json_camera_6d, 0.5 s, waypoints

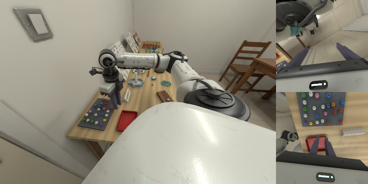R -116 72 527, 1 78 63, 36 -59 72, 24. L -251 325 -81, 0 77 64, -50 55 -67, 128. Base. Head -60 39. Camera 490, 0 -77 -63
{"right": {"position": [-0.116, 0.072, 0.527], "rotation": [-0.932, -0.224, 0.286, 0.363, -0.591, 0.721], "gripper": 0.024}, "left": {"position": [-0.251, 0.325, -0.081], "rotation": [0.865, 0.319, -0.386, -0.501, 0.549, -0.669], "gripper": 0.128}, "base": [0.000, 0.000, 0.000], "head": [-1.045, 0.688]}

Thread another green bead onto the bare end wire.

{"right": {"position": [-0.257, 0.135, 0.516], "rotation": [-1.000, 0.014, -0.012, -0.018, -0.630, 0.776], "gripper": 0.024}, "left": {"position": [-0.251, 0.326, -0.081], "rotation": [0.865, 0.319, -0.387, -0.501, 0.549, -0.668], "gripper": 0.128}, "base": [0.000, 0.000, 0.000], "head": [-1.045, 0.688]}
